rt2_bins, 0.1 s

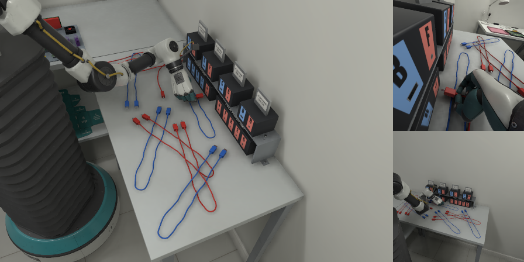R 355 -586 6, 24 -36 -90, -87 -50 -4, 0, tips 16 37 107, 19 52 109, 7 45 63, -10 43 56, -22 42 50. Base. Camera -501 -871 825, 64 20 -75, 36 -93 6

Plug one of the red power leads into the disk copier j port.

0 128 128 128 128 128 128 255 128 128 128 128 128 128 128 128 128 128 128 128 128 128 128 128 128 128
